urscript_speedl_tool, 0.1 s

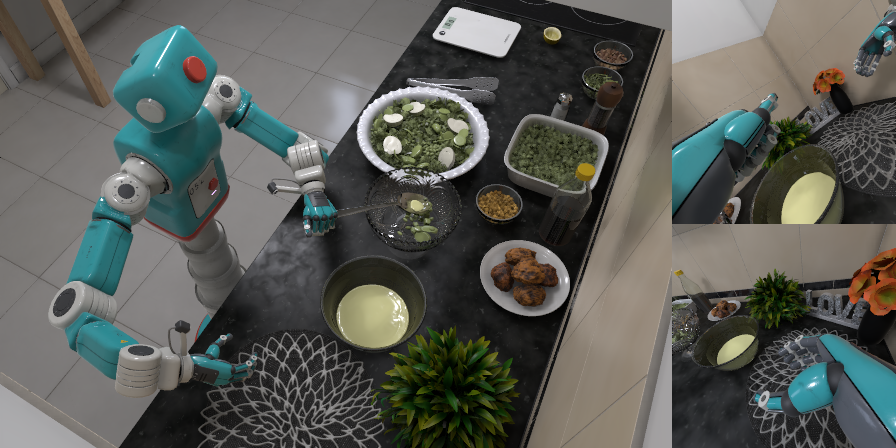R -190 836 350, 41 50 76, 78 23 -58, 41, tips 10 6 82, 14 56 82, 3 56 82, -8 56 81, -18 58 72. L -74 834 548, -8 75 -65, -45 56 70, 0, tips 36 -66 51, 15 -31 37, 3 -30 35, -8 -28 32, -20 -28 31. Camera 1936, -4 82 58, 100 4 0

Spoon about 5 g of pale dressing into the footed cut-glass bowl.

speedl(in_tool([0.000, 0.000, 0.000, 0.00, 0.00, 0.00]), a=5) # right
rq_move(89) # right
set_thumb([0.000, 0.000, 0.000]) # right
set_index([0.000, 0.000, 0.000]) # right
set_middle([0.000, 0.000, 0.000]) # right
set_ring([0.000, 0.000, 0.000]) # right
set_little([0.000, 0.000, 0.000]) # right
speedl(in_tool([-0.011, -0.112, -0.108, 0.12, 0.51, -0.46]), a=5) # left
rq_move(255) # left
set_thumb([0.000, 0.000, 0.000]) # left
set_index([0.000, 0.000, 0.000]) # left
set_middle([0.000, 0.000, 0.000]) # left
set_ring([0.000, 0.000, 0.000]) # left
set_little([0.000, 0.000, 0.000]) # left
